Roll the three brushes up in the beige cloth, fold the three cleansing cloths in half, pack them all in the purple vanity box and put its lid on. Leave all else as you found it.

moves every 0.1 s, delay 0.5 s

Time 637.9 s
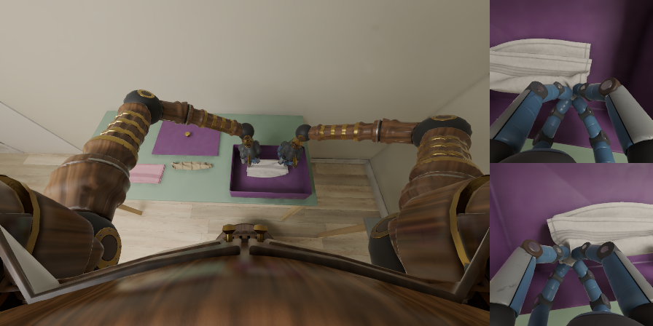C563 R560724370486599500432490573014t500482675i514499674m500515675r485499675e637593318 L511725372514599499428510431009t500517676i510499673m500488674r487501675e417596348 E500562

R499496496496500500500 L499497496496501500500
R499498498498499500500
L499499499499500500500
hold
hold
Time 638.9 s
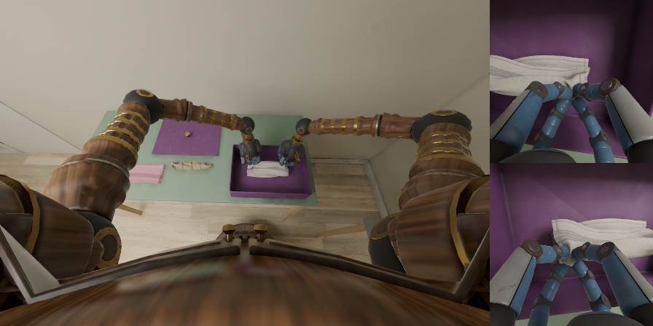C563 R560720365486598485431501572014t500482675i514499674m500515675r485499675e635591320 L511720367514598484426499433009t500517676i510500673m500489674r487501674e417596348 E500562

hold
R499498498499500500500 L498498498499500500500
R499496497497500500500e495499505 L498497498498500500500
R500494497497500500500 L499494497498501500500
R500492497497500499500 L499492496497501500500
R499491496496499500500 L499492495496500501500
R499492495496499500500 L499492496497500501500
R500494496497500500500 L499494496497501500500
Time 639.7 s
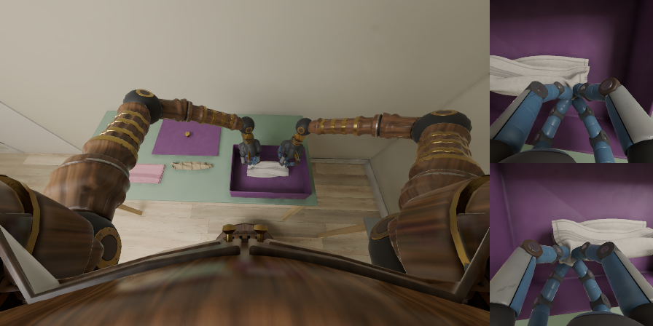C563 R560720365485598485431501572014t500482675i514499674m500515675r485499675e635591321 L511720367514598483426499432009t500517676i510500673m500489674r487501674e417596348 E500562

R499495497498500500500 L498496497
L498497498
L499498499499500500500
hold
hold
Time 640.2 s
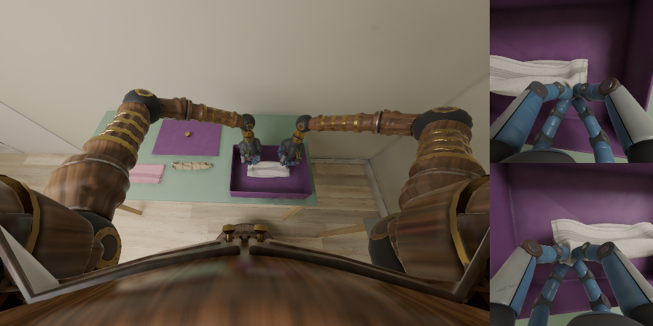C563 R560716364486597478430506571014t500482675i514499674m500515675r485499675e635589322 L511717365513597478426495433009t500517677i510500673m500489674r487501674e417596349 E500562

hold
hold
hold
L498499499
hold
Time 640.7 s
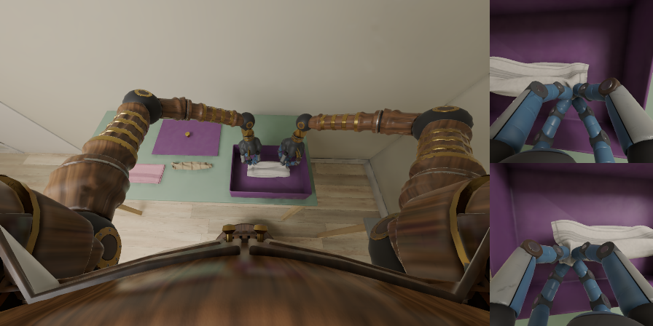C563 R560715363486596477430507571014t500482675i514499674m500515675r485499675e635589322 L511716365513596475426493434009t500517677i510500673m500489674r487501674e417596348 E500562

hold
hold
hold
R499500499 L499501499
R499502499 L499502499
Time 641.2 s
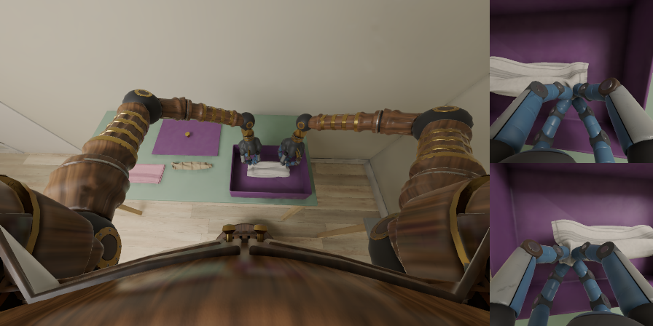C563 R560715363486596477430507571014t500482675i514499674m500515675r485499675e635589322 L511716365513596475426493434009t500517677i510500673m500489674r487501674e417596348 E500562

R500504499 L499504499e506502501
R500506499 L498506499
R499507499 L498507499
R499507500 L498507499
R500506501 L499507500501500500500
R500505501 L499507501
R499505501501500500500e494504504 L499506502502500500500
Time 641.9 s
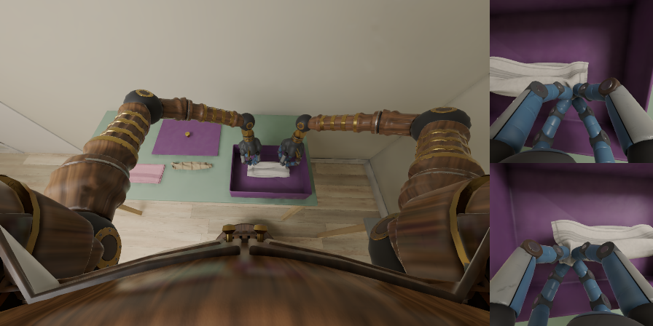C563 R560717363486596477430507571014t500482675i514499674m500515675r485499675e634589322 L511717365513596475425493434009t500517677i510500673m500489674r487501674e418596349 E500562

R499506502502500500500 L499506502
R500506504503500499500 L499506503502500500500
R500506504 L499506504502500500500
R499506504502500500500 L498506504502500500500
R499506504502500500500 L499506504502499500500
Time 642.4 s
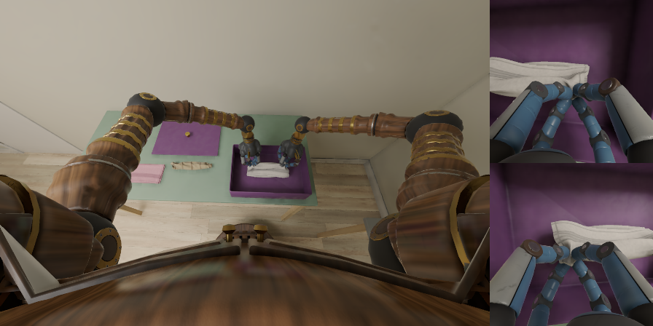C563 R560721364485596477430507571014t500482675i514499674m500515675r485499675e633593322 L511721366513596476426494434009t500517677i510500673m500489674r487501674e419599348 E500562

R500507504503501500500 L499507504503499500500
R500507504503501500500 L499507504504500500500
R500507504503501499500 L499508504504500500500
R500508504504500499500 L499508504504499500500e506503500
R499508504504500500500 L499508504504499500500e506502500
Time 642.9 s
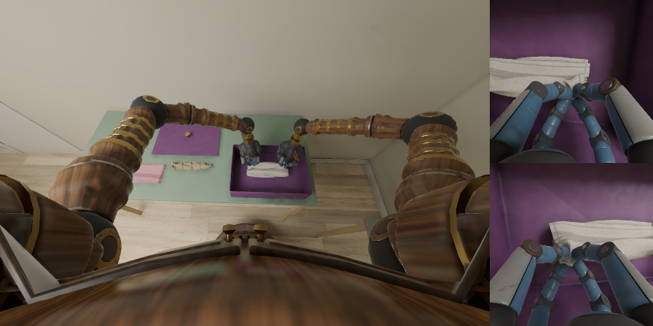C563 R560725366486597480430504571014t500482675i514499674m500515675r485499675e632594323 L511725368513597479426496433009t500517677i510500673m500489674r487501674e420601347 E500562

R500508505504501500500 L499508505504500500500e505504499
R500507504504501500500 L499508504504500500500e505505499
R499507504504500500500 L499507504503499500500e504504499
R499507504504500499500 L499507504503499500500
R499507503503500498500 L499507503503500501500
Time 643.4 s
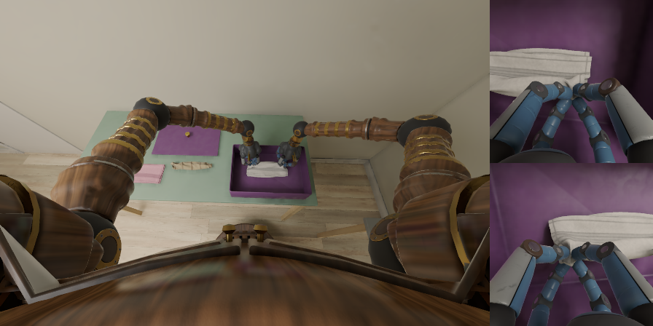C563 R560730370486598486431500572014t500482675i514499674m500515675r485499675e631597322 L511730371513598486427500432009t500517676i510500673m500489674r487501674e422602347 E500562

R499507503503501498500e492501506 L499507503503500502500
R499507503503501497500e491502506 L499507503503500502500
R499506503503500497500e492505504 L499507503503500502500
R499506502e493505503 L499506502503500502500
R500504501502500499500 L499504501503500502500
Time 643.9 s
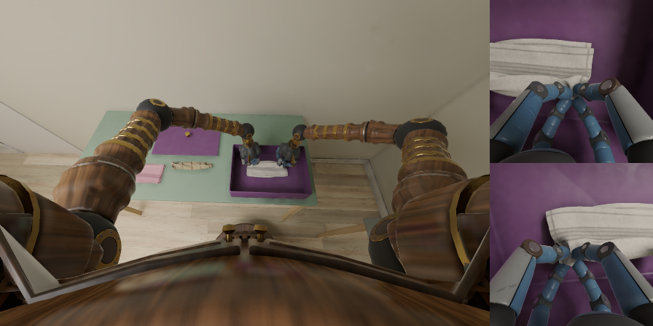C563 R560734373486599493431496572014t500482675i514499674m500515675r485499675e630600322 L511735375513599492427504432009t500517676i510500673m500489674r487501674e423603347 E500562

R500502501502501498500 L499502500
hold
L498501500
hold
hold
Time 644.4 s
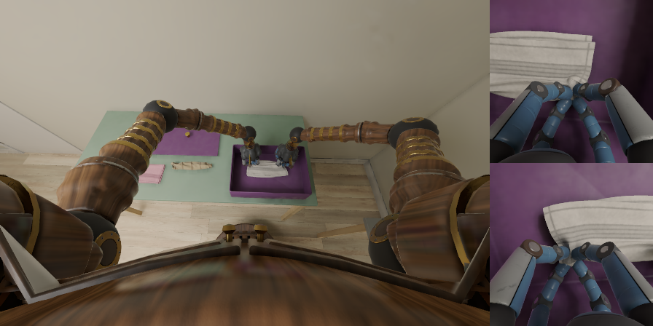C563 R560739375490599497431495573014t500482675i514499674m500515675r485499675e627601324 L511739377510599496427505432009t500517676i510500673m500489674r487501674e428605347 E500562

L498501499501500500500
R499500499501500500500
hold
hold
R499499499 Lt500485491m500517489r518499488
Rt500512493i482501489m500480488 L497501499501499500500t500486492i485500490m500516490r518499489
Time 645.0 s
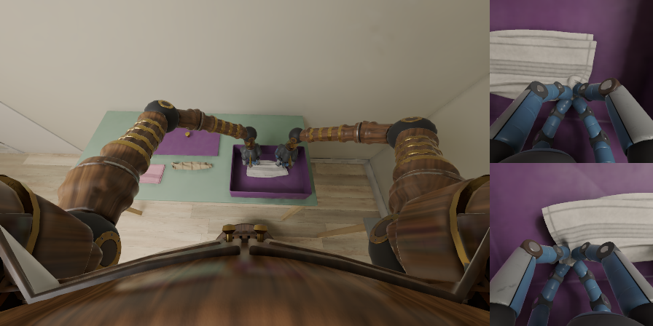C563 R560739375491600498432496573014t500482675i514499674m500515675r485499675e626601324 L512739377509600497427505432009t500517676i510500673m500489674r487501675e429605347 E500562

R499499499501500500500i483501490m500481489r520501488 Lt500490495i491500495m500510494r512499493
Rt500511494i484501490m500482489r519501488 Lt500500499i504500501m500498501r499500500
Rt500507496i489501494m500488493r513501492e500505498 L498500499t500506502i513501505m500489505r490500504
Rt500498501i502501501m500501500r499501500e501509495 Lt500507502i514501506m500488505r489500504
R499499499501500500500t500492503i511501504m500511503r489501503 Lt500510502i517501505m500485504r485500504
Rt500492503i513501504m500511503r489500503 L499499499501500500500t500508502i512501503m500490502r493500501
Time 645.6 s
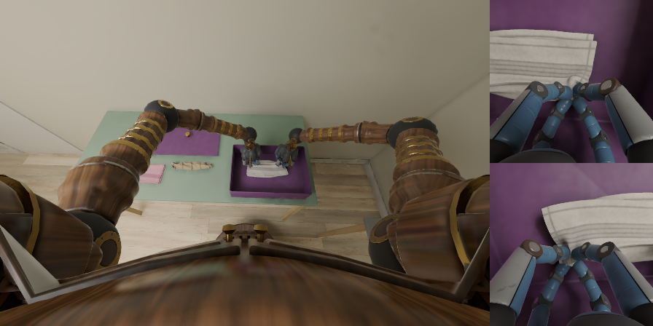C563 R560739375491600499432495573014t500482675i514499674m500515675r485499675e626601324 L511739377509600499427506432009t500517676i510500673m500488674r487500675e428605347 E500562

R499499498501500500500t500491503i513501504m500512503r488499503 L499498498t500510502i511501502m500491501r496500500
R499498498501500500500t500491503i507500502m500506501r494499501 L499498498502500500500t500509502i508500502m500498500r499500500
R499497498502500500500t500492503i503500501m500502500r498500500 L499497498i506500501m500501500
R499496498t500493502m500501500 L499495498502500500500t500505501r498500500
R499494498502500500500 L499494498502500500500t500503501i502500500m500501500
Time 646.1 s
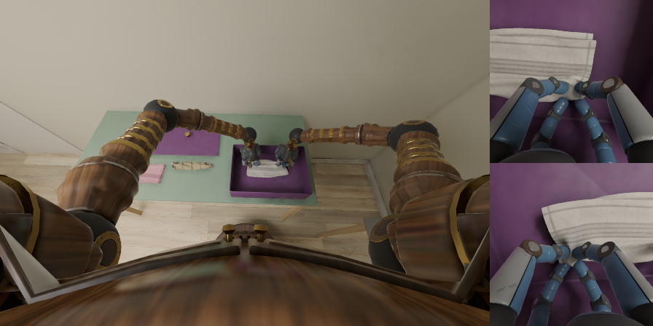C563 R560739375491600500432494573019t500480676i517500676m500518676r482501677e628603322 L511739377509600499428506431026t500522678i523500678m500477678r476500679e428604347 E500562

R499493498i501500500r499500500 L499494498t500497499i494500498m500504498r504500499
R500492498502500499500t500501500 L499493498501500500500t500492497i488499495m500508496r509500497
R499491498t500503499i501500500m500501500 L500491497502500500500t500490496i485499494m500511495r512500495
R499488497501500500500i501500500 L500488497t500494498i492500497m500506497r507500497e499491503
R499486497501500500500t500502499 L499486498501500500500t500499500i499500500m500501500r501500500e498490503
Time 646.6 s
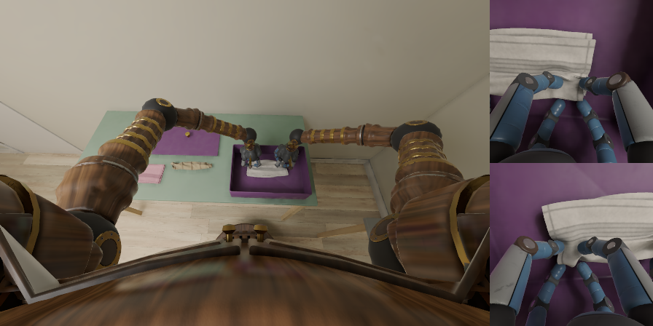C563 R560738375491600502432492573040t500469680i528500679m500528679r472500679e629602322 L511738377509600502428508431042t500533679i534501680m500471679r472500679e427603347 E500562

R499484497501500500500 L499484497501500500500t500502501i503500502m500497502r497500502e497490503
R499483497501501500500i501500500m500501500r499500500 L499484496501500500500t500502501m500496502r496500502e495490502
R499483497501500500500 L498483497t500502501i503500502m500496502r495500502e497489503
R498483496501500500500t500499500i502500500m500502500r498500500 L498482496501500500500t500504501i505500502m500493502r493500502
R498481496 L497480496t500505501i507500502m500491502r490500502
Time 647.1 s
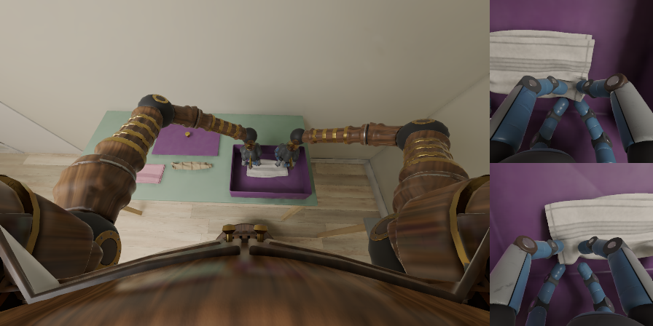C563 R560733374492600505432491573041t500469679i529500679m500530679r471500679e632599321 L511734376509599505428510432024t500524676i521500675m500480675r482500675e426599349 E500562

R496478496t500498500i502500500m500502500r498500500 L496479496499500500500m500493501r493500501
R495476495499500500500i502500500r498500500e501484505 L493476496t500503501i505500501m500495501r494500501
R494474495498500500500t500498500i502500500m500502500r498500500 L491474496499500500500t500503500i504500500m500497500r496500500
R492473495r498500500 L490473495499500500500t500502500m500497500e487483501
R492473495t500498500i502500500m500502500r498500500 L489474495498500500500t500502500i503500500m500497500r497500500e488481501
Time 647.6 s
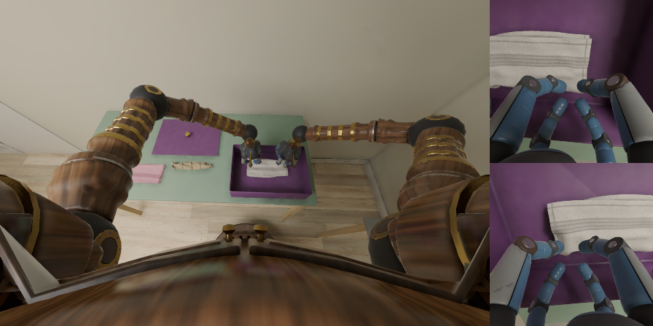C563 R560725373492599507432489573042t500470679i530500679m500531679r470500679e635594319 L511725375509599507428511432032t500527678i525500678m500476677r476500677e423593350 E500562

R493475495499500500500 L490476495e491483501
R494479496t500498500i502500500m500502500r498500500 L491479496t500502500i502500500m500498500r498500500
R495485496498499500500 L493484497499500500500
R497490498 L495490497
R497495499i501500500 L497495498
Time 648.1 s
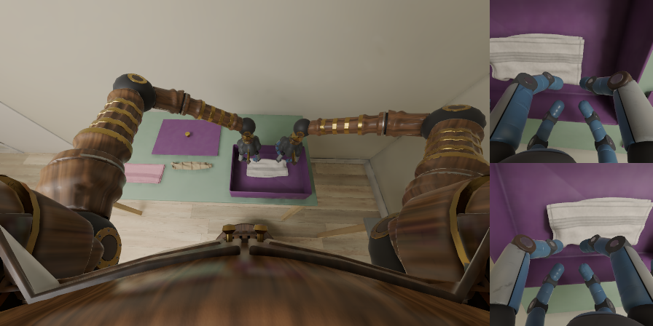C563 R557712371491599506432490573047t500467679i533500679m500533679r467500679e638585320 L507712373509599506428510432046t500533678i533500679m500467679r467500679e416584351 E500562

R498498499
hold
hold
R496499498t500499500m500501500r499500500 L495499499t500501500i501500500m500499500r499500500
R492498499i501500500 L491498499
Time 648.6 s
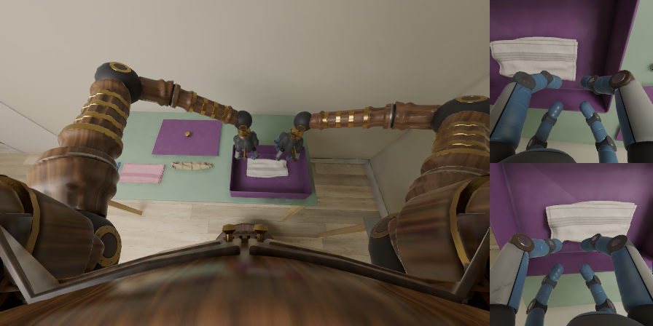C563 R555702370491600504432491573051t500465679i535500679m500535679r465500679e639579321 L504702372509600504428509432051t500535679i535500679m500465679r465500679e410577351 E500562

R486497499r499500500 L485497499i501500500
R481496499t500499500i501500500m500501500r499500500 L479496499t500501500i501500500m500499500r499500500e485496496
R475495499i501500500r499500500 L473495499r499500500e482493495
R471494499t500499500i501500500m500501500r499500500 L469495499t500501500i501500500m500499500r498500500e478493493
R468494499m500501500r499500500 L464494498i501500500m500499500r499500500e472493490
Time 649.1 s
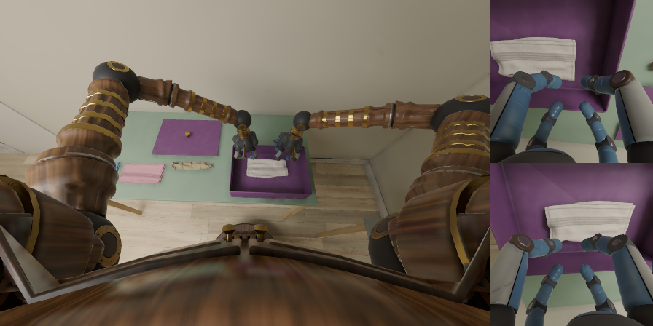C563 R554702370491600504432491573052t500464679i536500679m500536679r464500679e638579321 L502702372509600504428509432052t500536679i536500679m500464679r464500679e409576351 E500562

R465494499e476503519 L460494499e470491488
R462494499e473504520 L458494499e470489487
R460493499t500499500i501500500m500501500r499500500e471505520 L456494499t500502500i501500500m500499500r499500500e469489484
R459494499e470507519 L455494499e469490482
R459494499t500498500i502500500m500502500r498500500e469507518 L455494498i502500500m500498500r498500500e470490482
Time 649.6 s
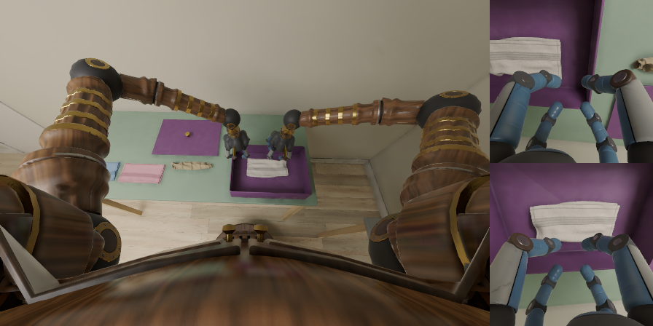C563 R542699370491600504432491573055t500463679i537500679m500537679r463500679e632580326 L489700372509600504428509432054t500537679i537500679m500463679r463500679e400573348 E500562

R460495499r499500500e468506517 L455495499i501500500r499500500e472490482
R462496499r499500500e467506516 L456496499t500501500i501500500r499500500e474491482
R463497499e469506514 L459497499i501500500e476493482
R465498499t500499500i501500500m500501500r499500500e470507512 L461498499m500499500r499500500e478495483
R467499498e471507510 L461499498i501500500e481496482
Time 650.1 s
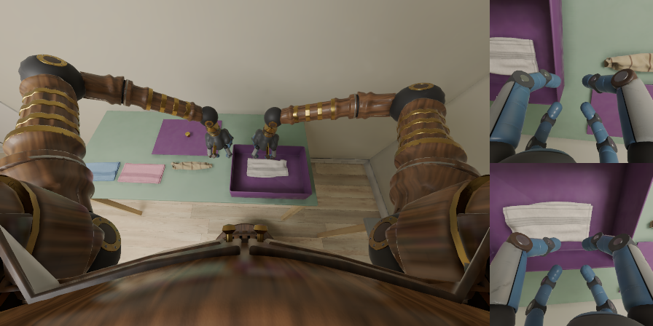C563 R521696370492600503432492573057t500462679i538500679m500538679r462500679e619582336 L466697372509599504428509432057t500539679i538500679m500462679r462500679e382566340 E500562

R467501498t500499500i501500500m500501500r498500500e469507510 L461501499t500501500i501500500m500499500r499500500e481496484
R466503498501500500500r499500500 L460503499r499500500e476508477
R464504499t500499500i501500500m500501500r499500500 L457504499500500501500t500501500i501500500m500499500r498500500e472515472
R462505499r499500500 L455505498i501500500
R462506498t500499500i502500500m500502500 L455506498t500501500i502500500m500498500
